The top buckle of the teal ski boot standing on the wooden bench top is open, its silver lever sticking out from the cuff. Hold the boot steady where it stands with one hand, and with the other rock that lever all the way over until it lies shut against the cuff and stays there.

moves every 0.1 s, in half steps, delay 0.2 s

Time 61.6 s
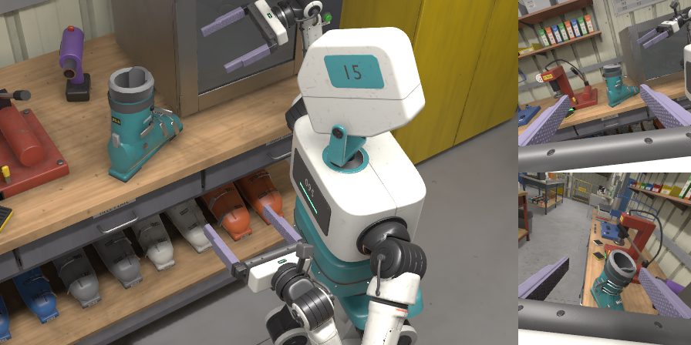C546 R480790639413529461455485588128e552843677 L496796504448507585585513551128e561858432

hold
R496502500 L496504511
R487504499500500496500 L488510528
R476506502501500494500 L479516548503500499500
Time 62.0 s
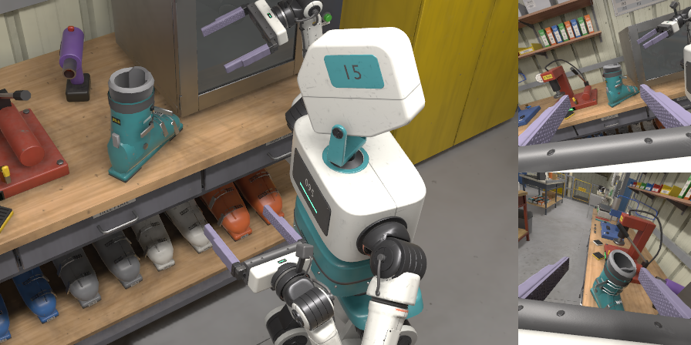C546 R480790639413529461455485588128e552843677 L496796505448507585585513551128e561858432

R468508502502502492500 L468522565
R462508501501502491500 L463528578504500498500
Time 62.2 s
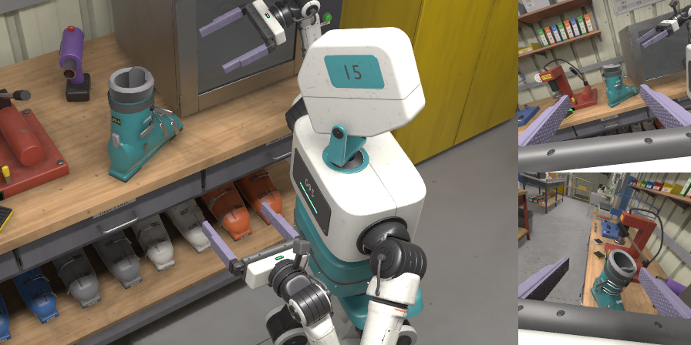C546 R478790638413531461455486588128e552842677 L495797509448507585585513551128e560859433

R457506502502500489500 L463530585
R456506504502500489500 L461532589503500499500e452520541
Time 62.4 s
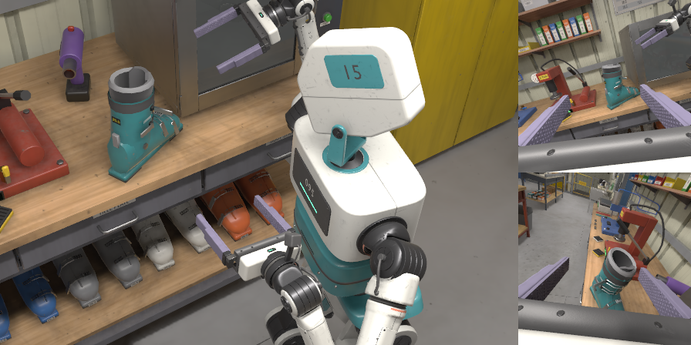C546 R474791639414534462455486588128e551840678 L491800516448506585585512551128e557860434

R457506502502502489500 L459534589504502498500e449524551
R457506502501502491500 L459534589e450522557
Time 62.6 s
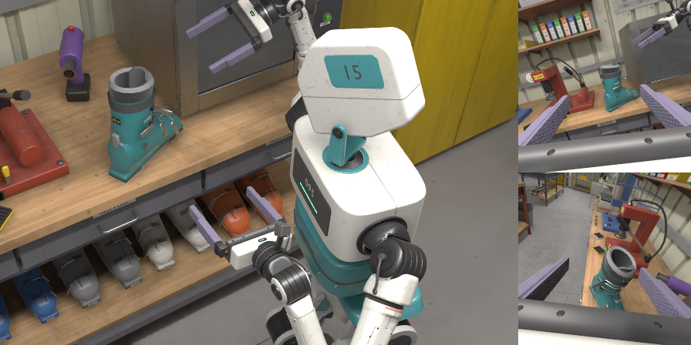C546 R469792639416538462454488588128e550837680 L487803526448506585585511551128e553861437

R457504502501502491500 L459532589503500499500
R457504502502502489500 L460532590504498498500
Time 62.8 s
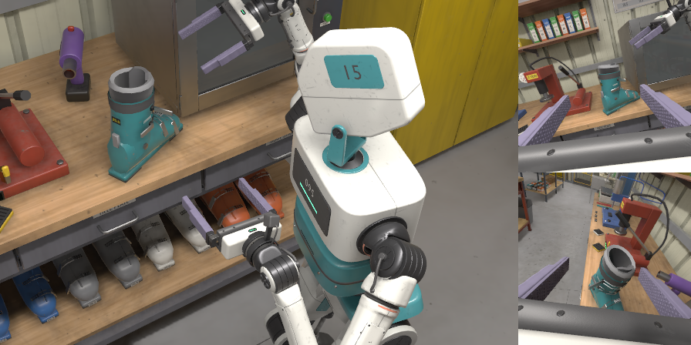C546 R465792639417541462454489588128e547834681 L482807536449505586586509551128e547864443

R457506502502502489500 L460534590
R457506502502502489500 L459534589502500497500
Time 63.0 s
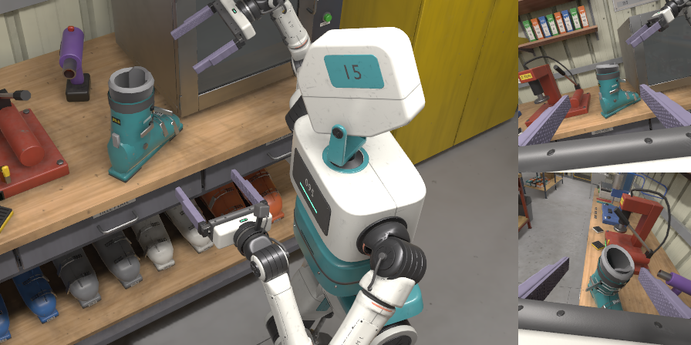C546 R460793640419545463454491589128e545831682 L478810546449504586586508551128e542866450

R457506502502502489500e463476504 L458534591504500498500
R457508502502502489500e466480503 L456534590504500498500
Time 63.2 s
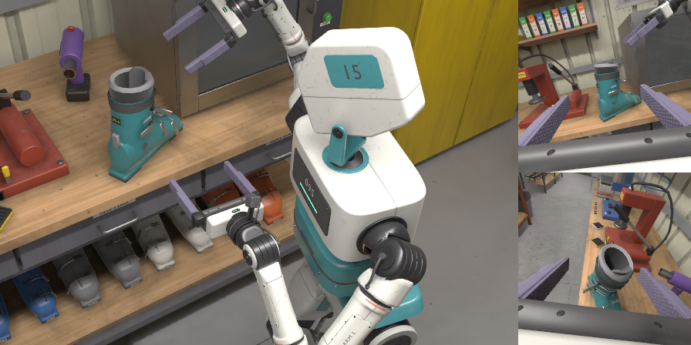C546 R455793640420548464455492589128e542827683 L474814556449504586586507551128e538868457

R457510502501502491500e469480500 L457534588
R458512501501500491500 L459534589502500497500
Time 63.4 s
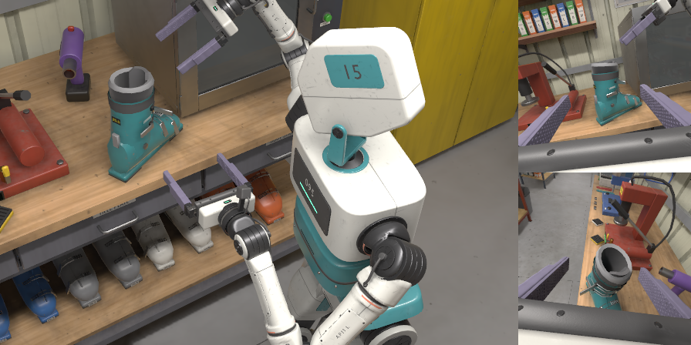C546 R450794640423552464455494589128e538824683 L469817566449503586586505551128e535870465

R461514500502500489500 L459534589504500498500
R461516500502502489500 L458534591504500498500
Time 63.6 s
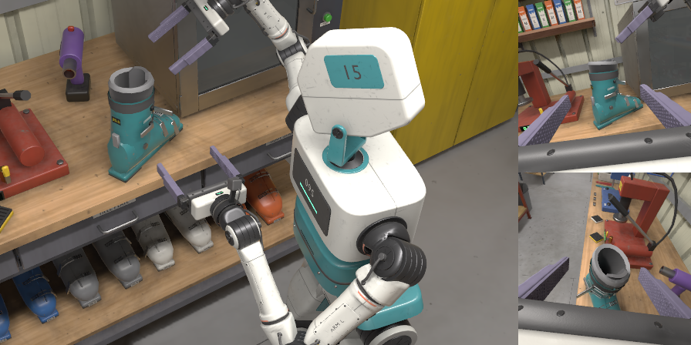C546 R445795640424555465455495589128e534822683 L465821575449502586586505551128e532872473

R461518500502502489500 L456532590
R463520499501502491500 L459530585503500499500
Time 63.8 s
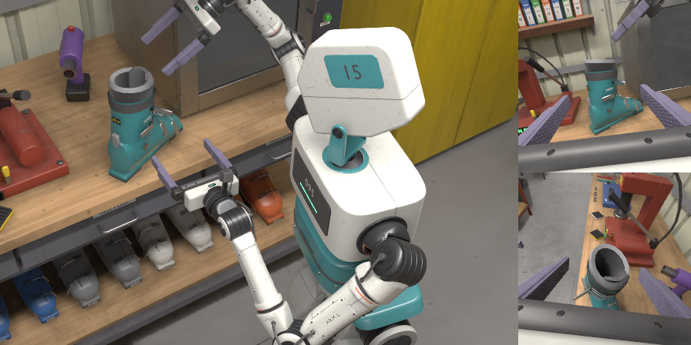C546 R441797640427559465455497589128e531819683 L460824585450501586586503550128e530872481

R468522499501502491500 L463528578504500498500
R475518499501502494500 L469524563
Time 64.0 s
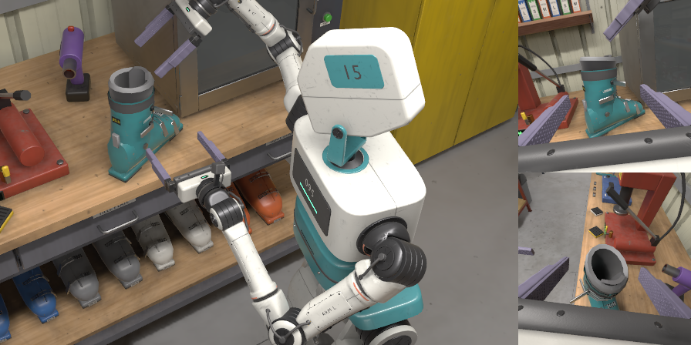C546 R437799640429562466455498589128e527817683 L456827595450501587587502550128e528872488

R482514499500500496500 L475516546e487486530
R491508499499500497500 L485510526e488488512
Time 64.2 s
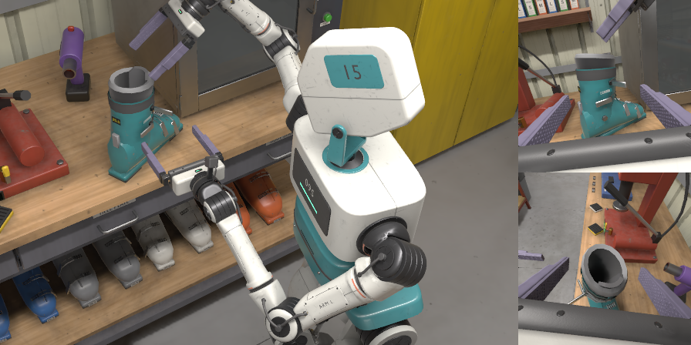C546 R433802640431564466456499590128e525816682 L452830604450500587587501550128e527870495

L494504510e493494503
hold
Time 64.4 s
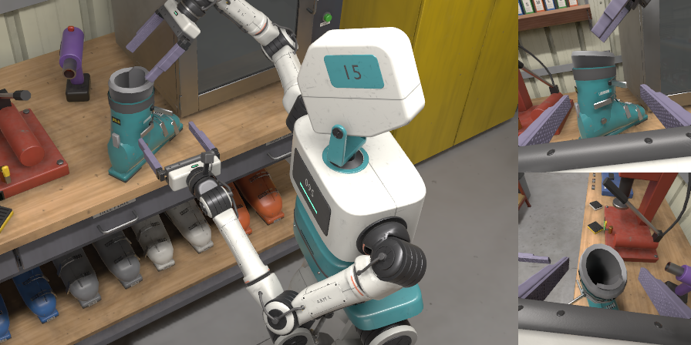C546 R432803640432565466455500590128e524815682 L450832608450500587587501550128e526869498

R500500500
hold
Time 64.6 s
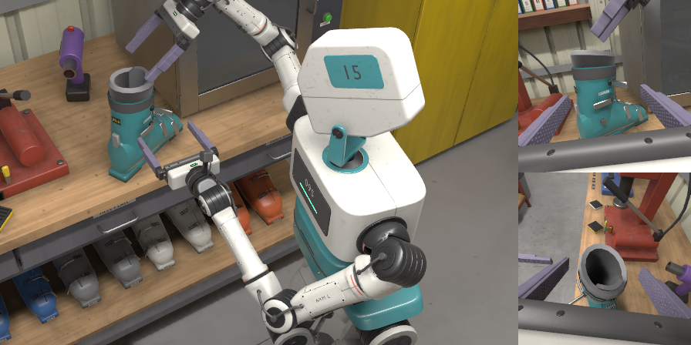C546 R432803640432565466456500590128e523815682 L450832609450500586586501550128e525868499

Le492492486
Le479478469
Le471468459
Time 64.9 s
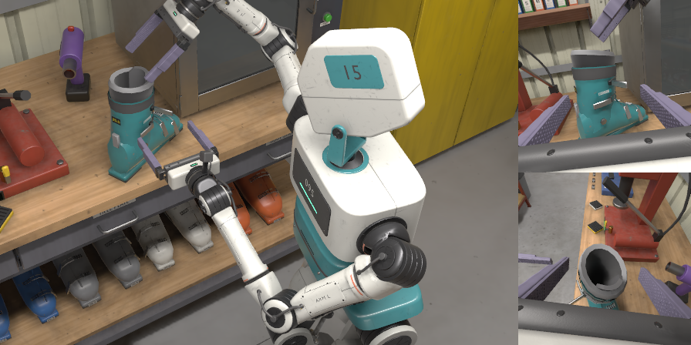C546 R432803640432565466456500590128e523815682 L450832609450500586586501550128e525868499

L498500499e471464459
Le473464463
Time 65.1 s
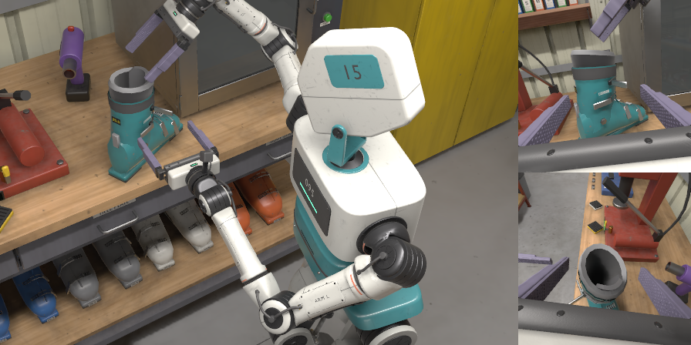C546 R432803640432565466456500590128e524815682 L450832609450500586586501550128e523866496

R498506499 L498502503e476468474
R493520496 L493502512500502500500
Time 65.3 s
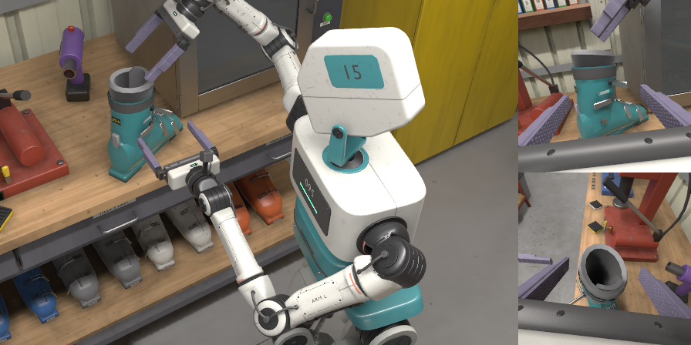C546 R432803640432565466456500590128e524815682 L450832609450500586586501550128e519862492

R488534493 L489502519500504500500
R483544490 L486502524498506499500
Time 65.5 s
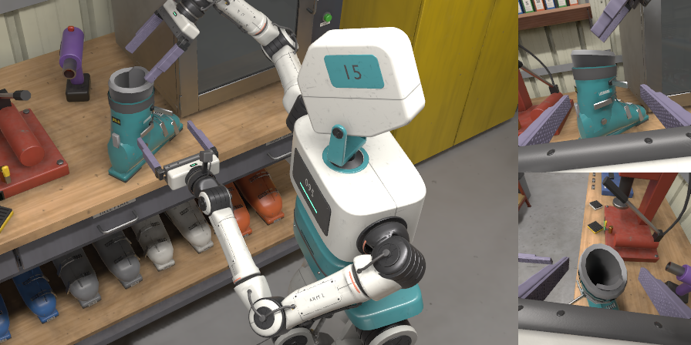C546 R431804640432565466456500590128e524815682 L449832609450500586586500550128e517858489

R479548488 L486504527498506499500
R477550488 L485504529498508499500
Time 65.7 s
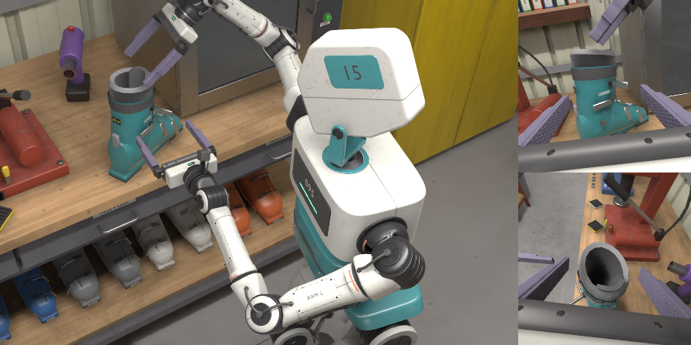C546 R430807639432565466456500590128e525816682 L448832611451500587587500549128e515856489

R477546488 L485506529498510499500
R477538488 L485502526498510499500
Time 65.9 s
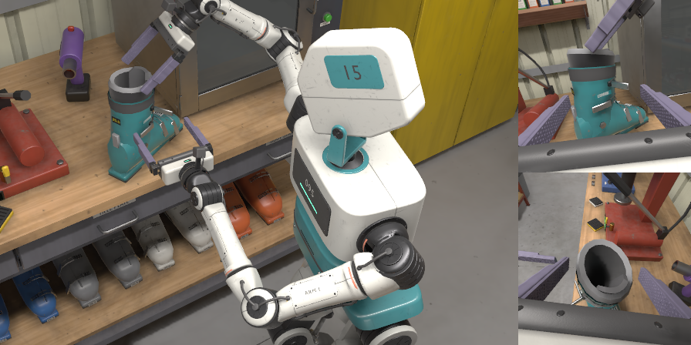C546 R428813638432565466456500590128e527816683 L447833614453501588588500547128e512852490

R480530490 L484502523498508499500
R483522493 L484502519
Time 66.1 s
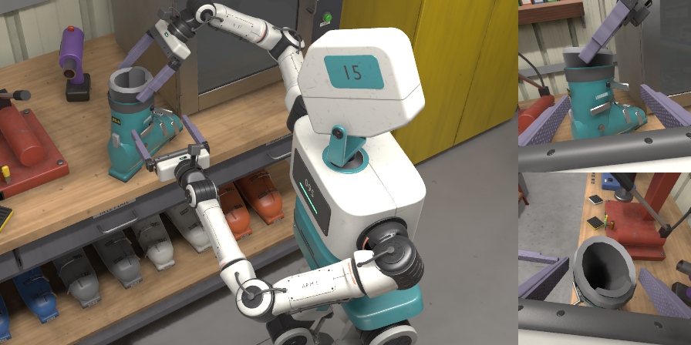C546 R425818637432565466456500590128e528816683 L445833617456502590590500544128e509844491

R490512494500500500460 L489502514498500499500
R495504497500500500460 L494504510498496499500
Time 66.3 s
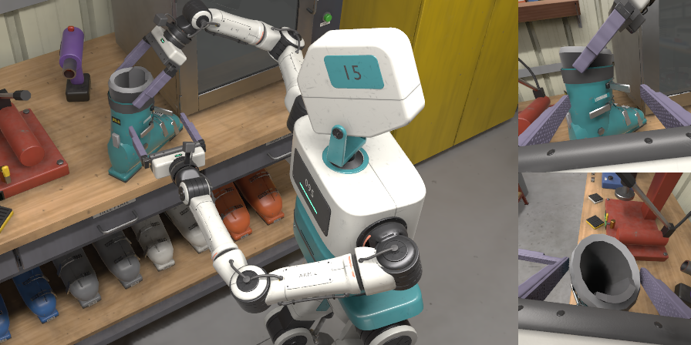C546 R423821636432565466456500590128e528816683 L443833620459502591591500541128e505834491

R500502500500500500460 L496502507
R500500500500500500460
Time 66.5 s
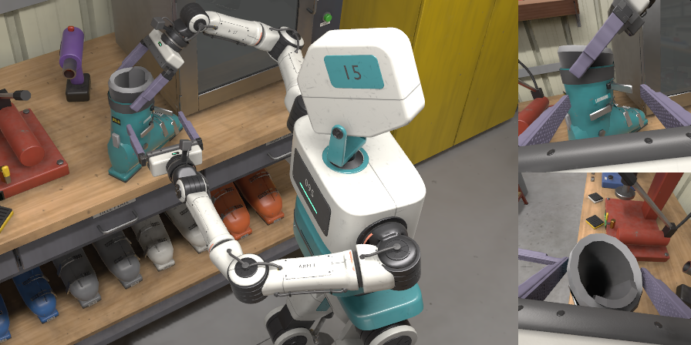C546 R421823635432565466456500590128e528816683 L442834622460503591591500540128e504830493

R500500500500500500490
R500500500503502499490
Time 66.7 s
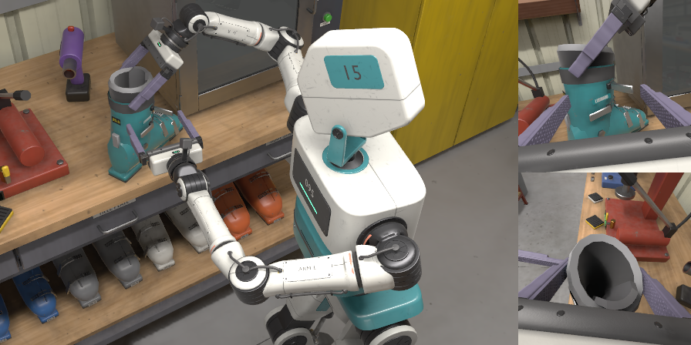C546 R421823635432565466456500590115e527816683 L442834622458503591591500542128e505834495

R500502500503502499490
hold
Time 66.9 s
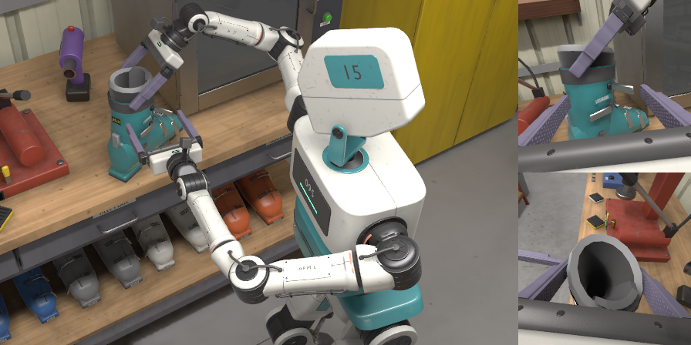C546 R421823635433565465455501589115e527816683 L442834623458503591591500542128e505834495

hold
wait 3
Le500498500
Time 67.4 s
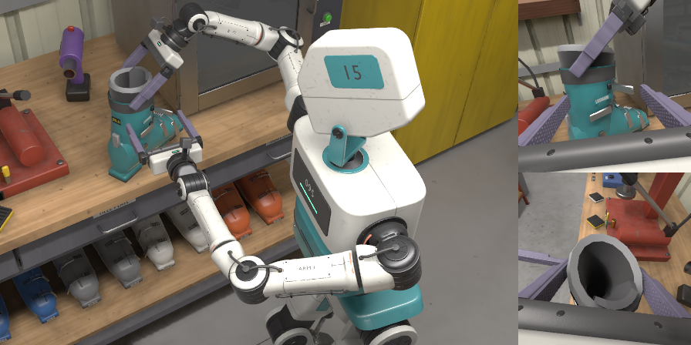C546 R422823635433566466455501590115e527816683 L442834622458503591591500542128e505834495

Re498506499 Le498492499
Le497488498
Le498488496
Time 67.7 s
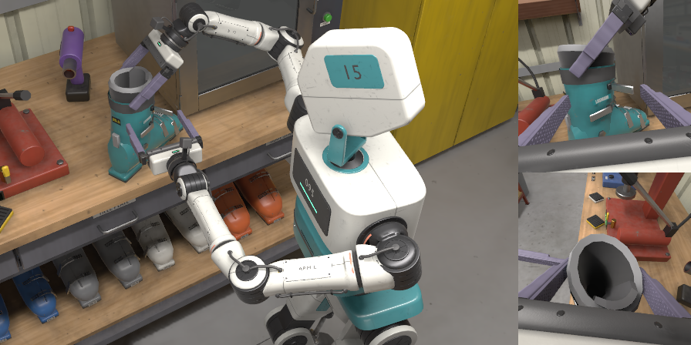C546 R422823635433566466455501590115e527816683 L442834622458503591591500542128e505834495

hold
Le500498500
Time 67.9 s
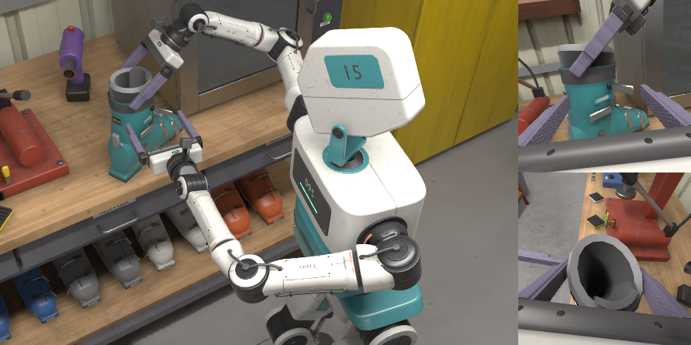C546 R422823635433566466455501590115e527816683 L442834622458503591591500542128e505832495

R501500498503500502500 L500502500498496499500e502506501
R505500496504500505500 L501504498497494498500
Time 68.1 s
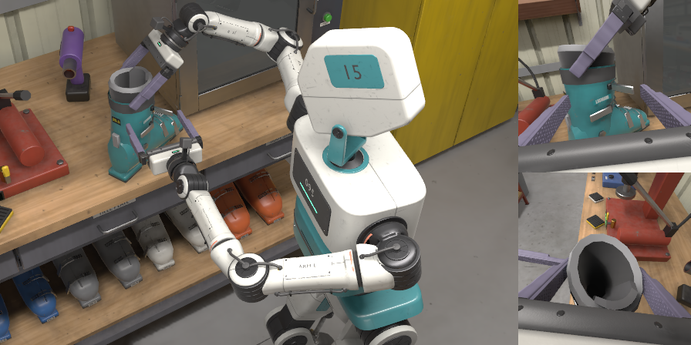C546 R422823635433566466456501590115e527816683 L442834622458503591591500542128e505832494

R511498493506500506500 L501504498497492498500
R512498491506500506500 L499506497498492499500
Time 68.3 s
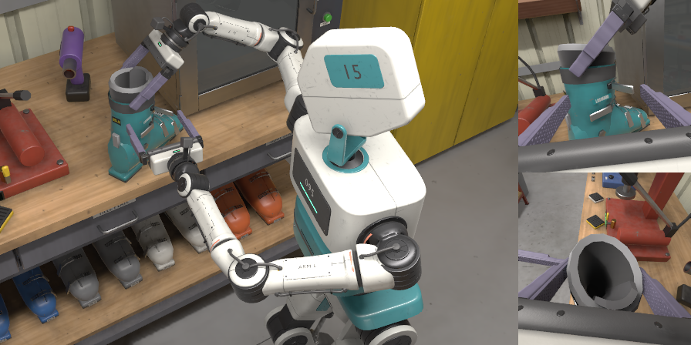C546 R422823635432565466455500590115e527816683 L442834622456504590590500544128e505832495

R511500493506500506500 L497504498498494499500
R508500495 L493502496e498496499
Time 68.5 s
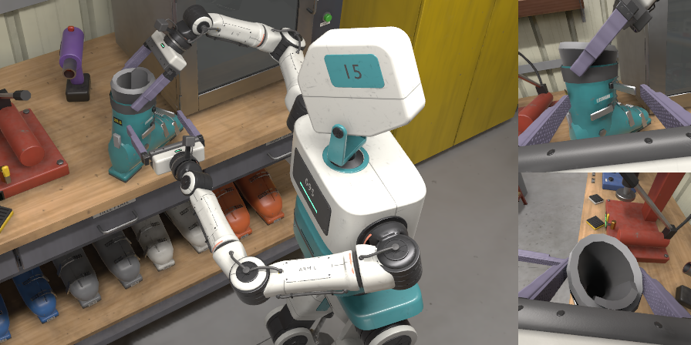C546 R423823634431564467456498590115e529817683 L442835622454505589589500546128e505834495

L490502489500498500500
L486502480
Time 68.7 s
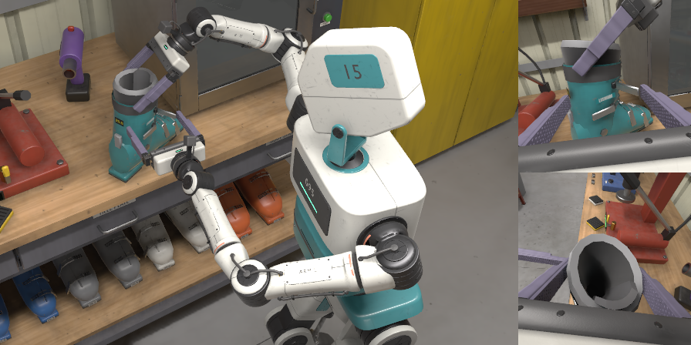C546 R424822633429563468456496590115e530817683 L441835622452506588588500548128e506837495

L483500474500496500500
L480498474500494500500e503508488
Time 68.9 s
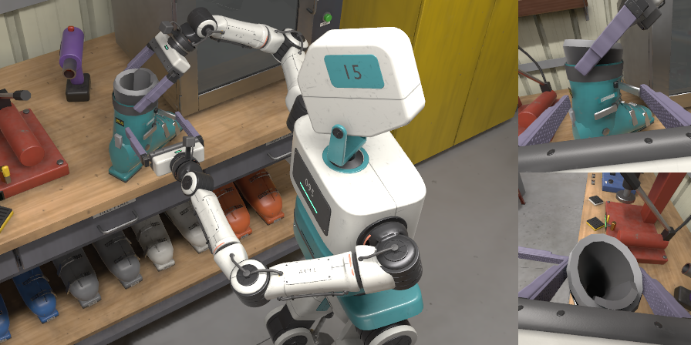C546 R424822633429563468456496590115e531817683 L440835620452506587588500548128e506836495

L475498476500494500500e502506492
L471500478500496500500e500498493
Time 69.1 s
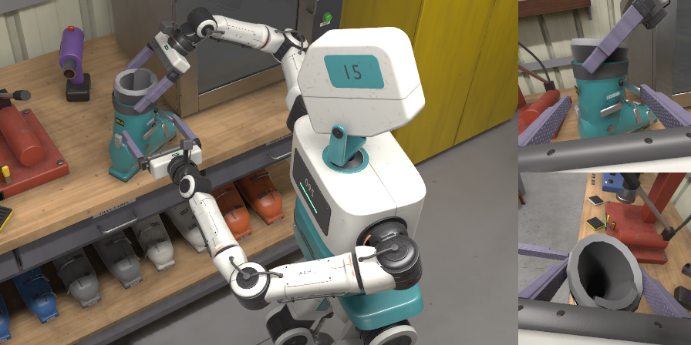C546 R425822633429563468456496590115e531817683 L439835618451506587587500550128e506836493

L473500482500496500500e498494496
L474498485500494500500
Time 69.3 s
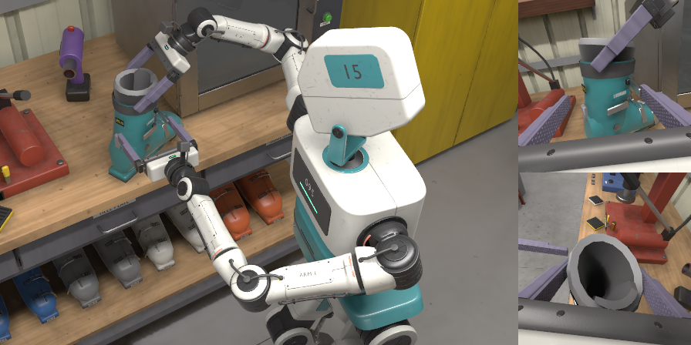C546 R425822633429563468456496590115e531817683 L436835615449506586586500551128e506837492

L474498489500494500500
L475500492500494500500
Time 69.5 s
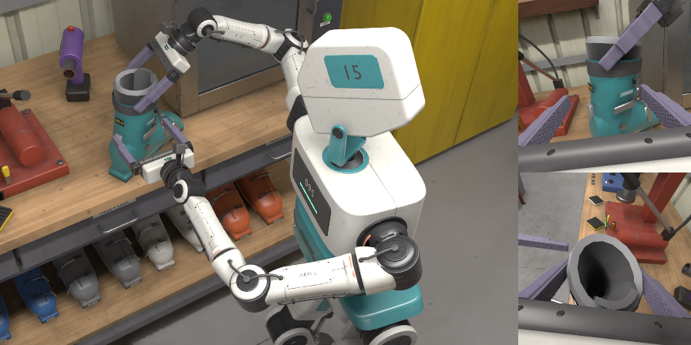C546 R425822633429563468456496590115e531818683 L433835613448506585585500552128e506836491

L477498496500494500500
L478498498500494500500
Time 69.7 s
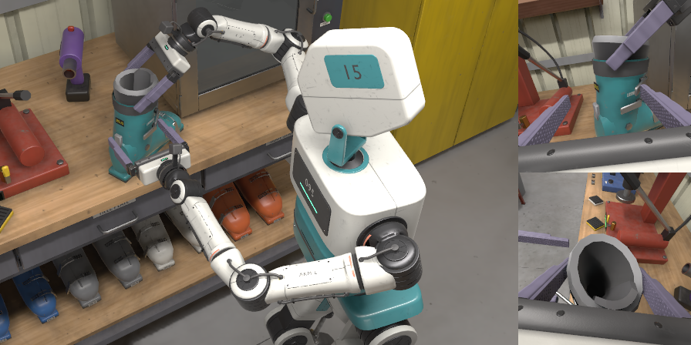C546 R425822633429563468456496590115e531817683 L430835612446506584584500554128e506836491

L481500500500496500500
L486500503
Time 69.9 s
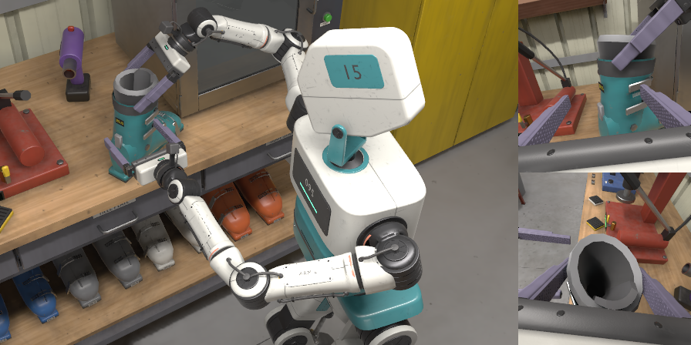C546 R425822633429563468456496590115e531817683 L427835612444506583583500556128e506836492

L493500503500498500500
R500500500502500501500 L497500501
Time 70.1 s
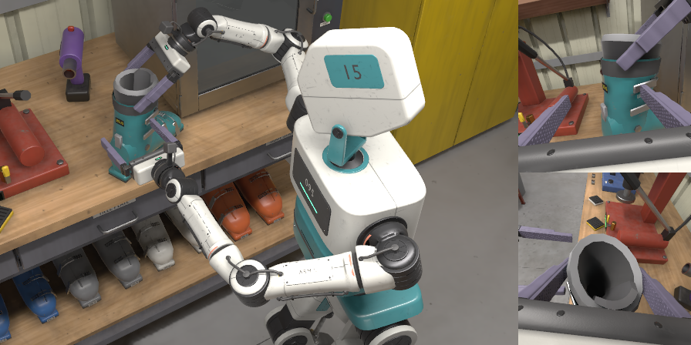C546 R425822633429563468456496590115e531817683 L425835612443506582582500557128e505835494

hold
hold
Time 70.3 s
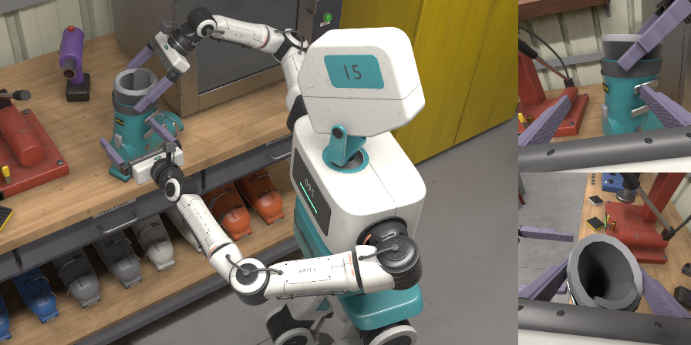C546 R424822633429563468456496590115e531817683 L425835612443506582582500558128e505835495

R497502501501500498500 L502500492
R493502503 L508500486498500499500
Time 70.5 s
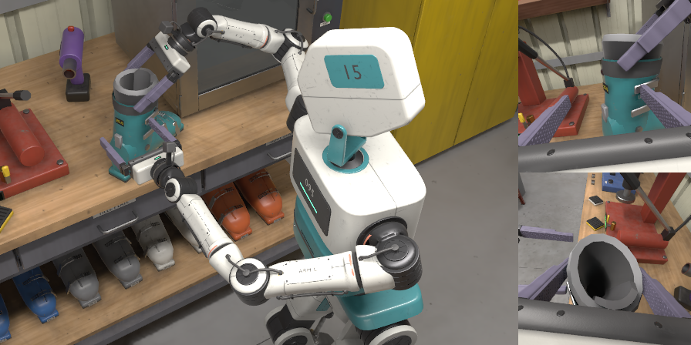C546 R425822633429563468456496590115e531818683 L425835612443506582582500557128e505835495

R490502506500500496500 L515498479497502498500
R487504506499500495500 L519496472497502498500
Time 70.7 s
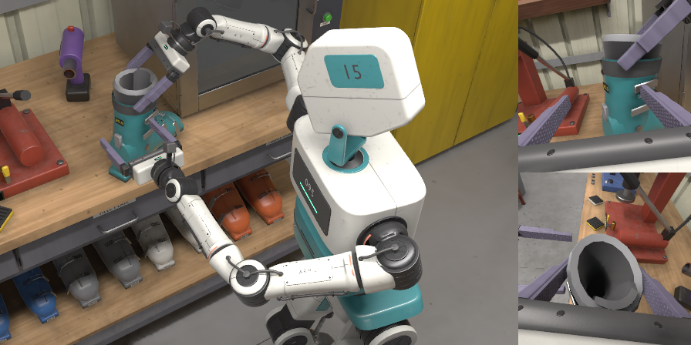C546 R424822633430563468456497590115e530817683 L426835611443506582582500558128e506835494

R488502505499500495500 L523496465497502498500
R491502504499500497513 L524496463497502498500
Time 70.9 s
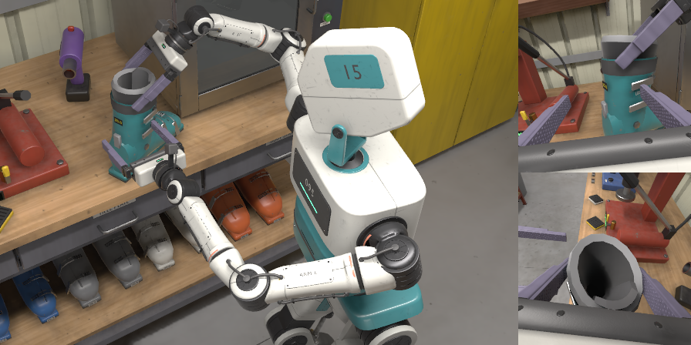C546 R423823634431564467456499590115e529817683 L427834608443508582582500557128e505835491

R495502501501500498500 L525494461498502496500e502484450
L527494462498504496500e502478450
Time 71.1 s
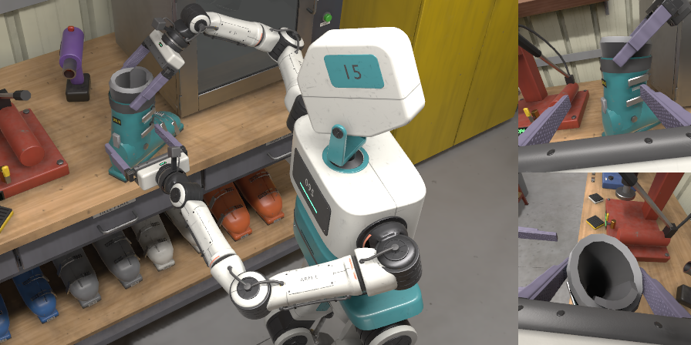C546 R422823635432565466456501590115e528817683 L430834605444509582583501556128e506835486

L524494463495504497500e505478452
L524492463495502497500e506478455
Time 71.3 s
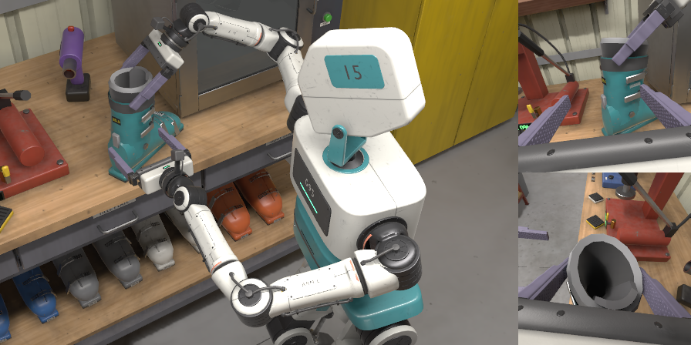C546 R422823635433565466456501590115e527816683 L433833600444511582583500556128e506834481

L527488462497502498500
R502496501 L526492464497504498500
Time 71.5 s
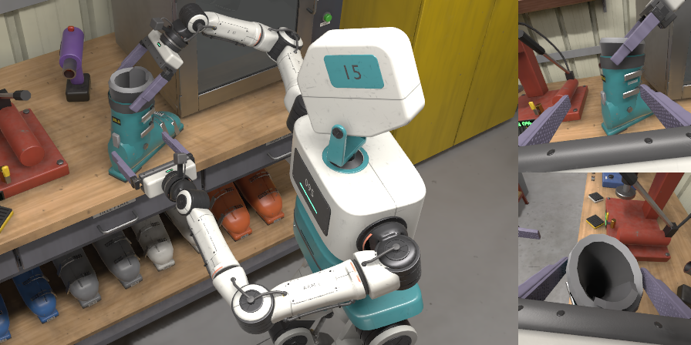C546 R421823635433566466455501590128e527816683 L435832596446513583584500555128e507832475

R505488503 L522490467497504498500
R513478505 L520492470497502498500
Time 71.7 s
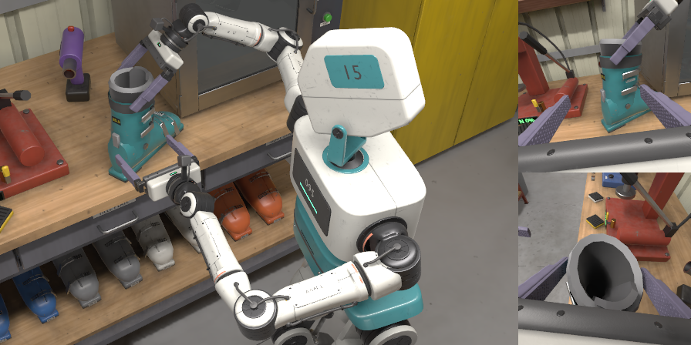C546 R421823635433566466455500590128e527816683 L438831592446514583584500554128e508830470

R523458512 L518494478497502498500
R531440514 L511494486
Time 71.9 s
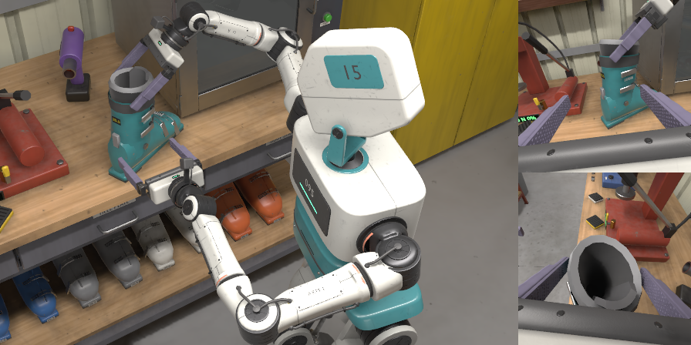C546 R422821635433566466455500590128e527816683 L441830588447516584585500553128e509827466

R534426513 L505496491
R535416511
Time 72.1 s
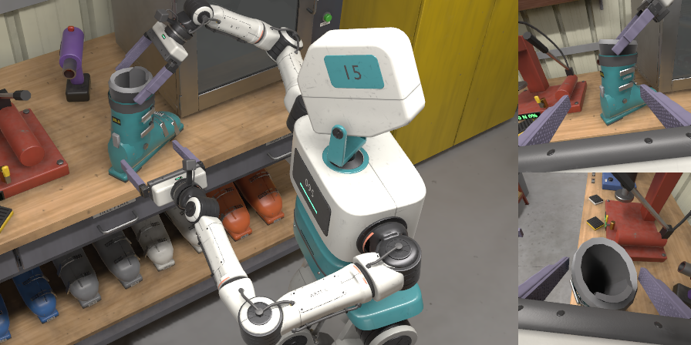C546 R425816637432566466456500590128e527816683 L442829586448517584585500553128e509826462

R533412508 L500500500
R530414504
